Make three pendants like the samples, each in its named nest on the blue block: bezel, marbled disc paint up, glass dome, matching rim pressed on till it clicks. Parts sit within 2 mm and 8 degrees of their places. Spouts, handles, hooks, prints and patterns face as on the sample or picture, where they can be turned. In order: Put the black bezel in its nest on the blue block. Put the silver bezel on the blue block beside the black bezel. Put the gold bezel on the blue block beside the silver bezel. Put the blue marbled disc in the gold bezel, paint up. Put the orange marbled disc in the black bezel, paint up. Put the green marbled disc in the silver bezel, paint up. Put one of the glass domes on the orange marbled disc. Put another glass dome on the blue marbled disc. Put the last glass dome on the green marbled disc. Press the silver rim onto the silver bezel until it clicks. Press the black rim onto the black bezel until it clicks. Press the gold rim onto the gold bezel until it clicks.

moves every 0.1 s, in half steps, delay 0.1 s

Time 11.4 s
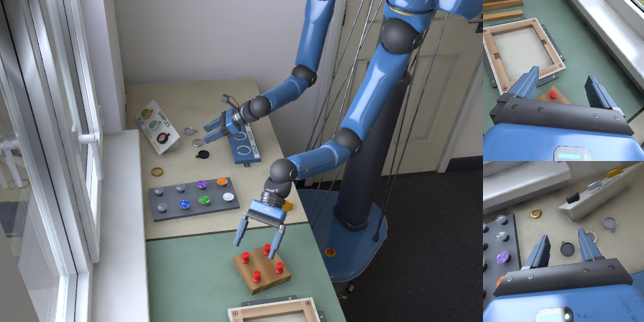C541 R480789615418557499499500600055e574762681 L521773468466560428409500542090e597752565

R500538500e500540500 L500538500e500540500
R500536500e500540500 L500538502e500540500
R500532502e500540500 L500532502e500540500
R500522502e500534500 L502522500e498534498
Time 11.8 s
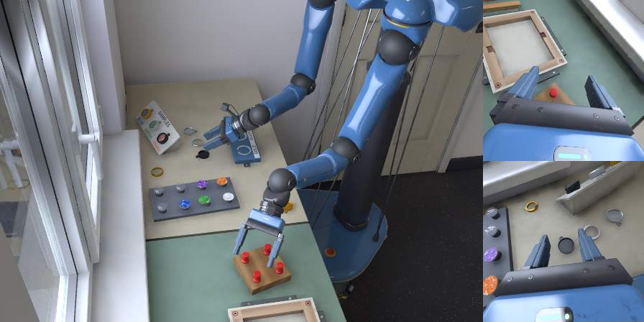C541 R480797614418557499499500600055e574771681 L521782469466560428409500542090e597761565

R502512500e500520500 L500510500e498518498
L500502500
R500500500
hold
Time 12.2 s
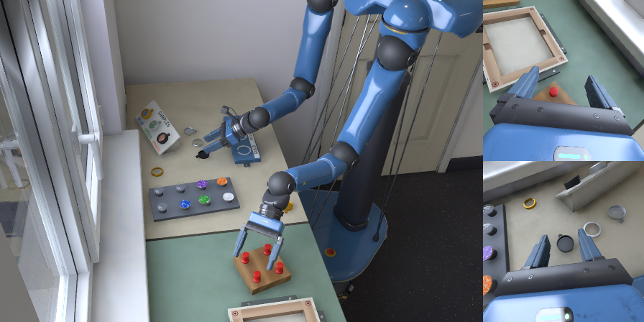C541 R481800615418557499499500600055e574776681 L520783468466560428409500542090e596766565

hold
R500502500
R494510500
R488520500
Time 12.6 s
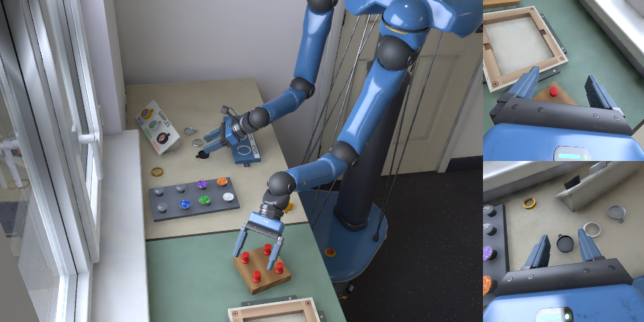C541 R480800615418557499499500600055e574775681 L521784468466560428409500542090e596766565

R486526497
R488528498
R494524500
R498518500
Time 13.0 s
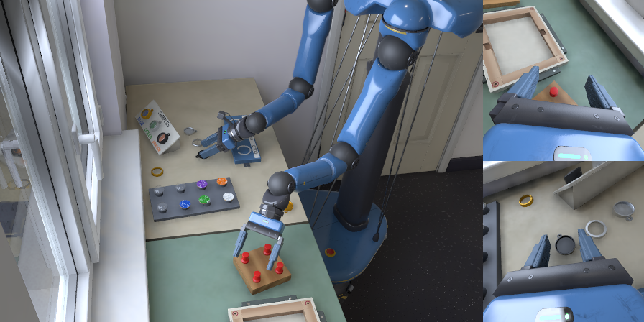C541 R477806614418557499499500600055e573775680 L521784468466560428409500542090e596766565

R500510500
hold
hold
R500500500500500500483
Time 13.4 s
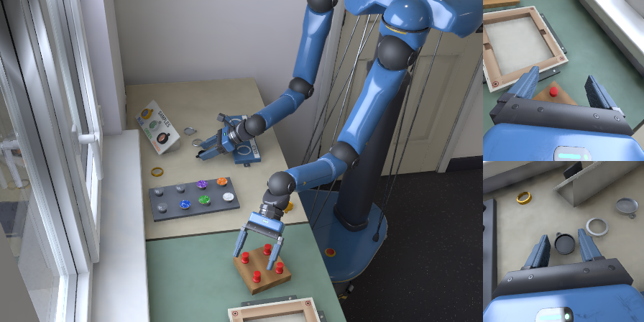C541 R477808614418557499499500600055e573775679 L521784469466560428409500542090e596766565

hold
hold
hold
hold
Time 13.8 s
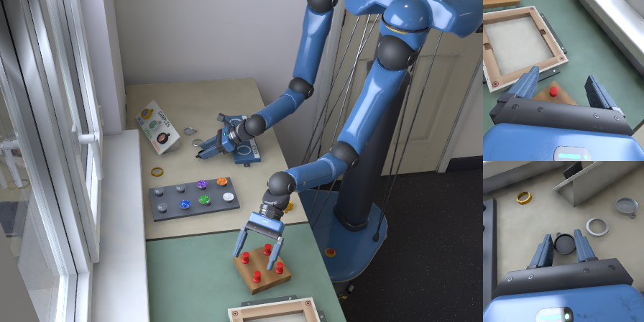C541 R477808614418557499499500600042e573775679 L521784468466560428409500542090e596766565

hold
R502500500500500500495
hold
hold
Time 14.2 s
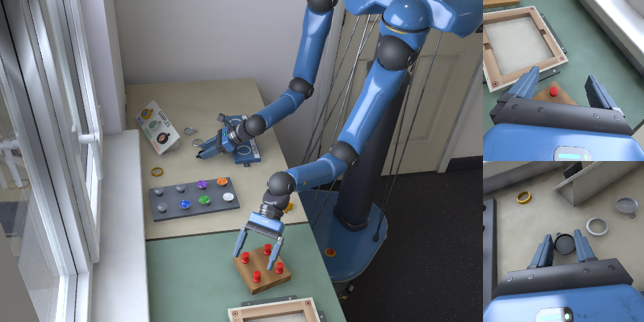C541 R477808614418557499499500600041e573775679 L521784468466560428409500542090e596766565

hold
R500484502
R502466506
R515458525500504500500
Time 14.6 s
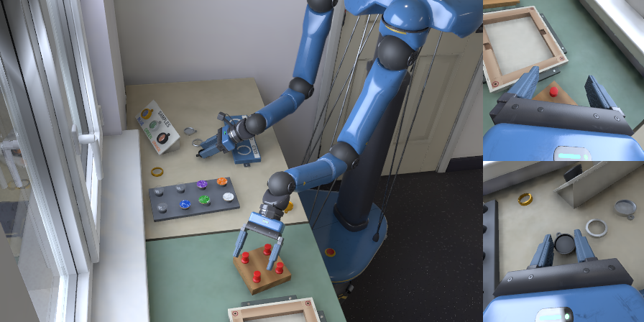C541 R477805614418557499499500600041e573775680 L521784468466560428409500542090e596766565

R530460547500508500500
R542474566500510500500
R549488578500512500500
R553496584502514500500
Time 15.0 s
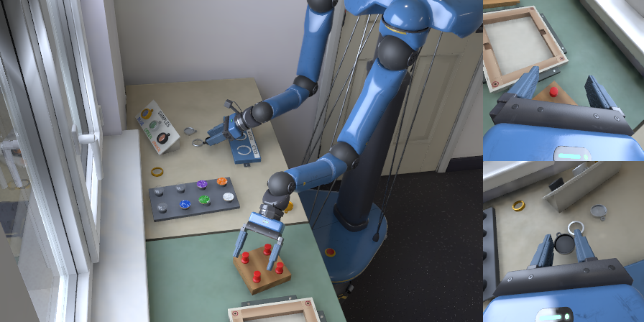C541 R485798626418557504505501600041e578776686 L521784468466560428409500542090e596766565

R553496582502514500500
R551498582500514500500
R551498582500514500500
R551496580500512500500
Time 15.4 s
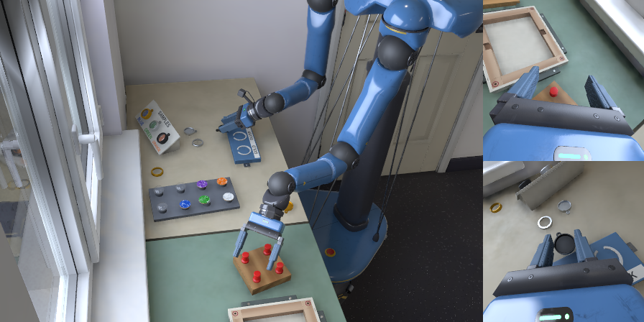C541 R497798644419557512515500599041e588776701 L521784468466560428409500542090e596766565

R547496576500512500500
R536498557500510500500
R525498537502506500500
R511500518502504500500
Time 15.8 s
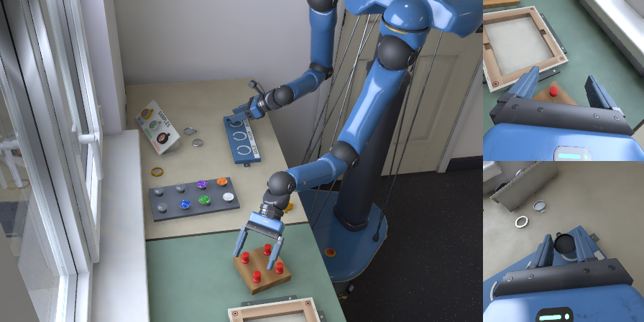C541 R506797659420557518522500597041e596773714 L521784469466560428409500542090e596766565

hold
R500500500
hold
R500502500
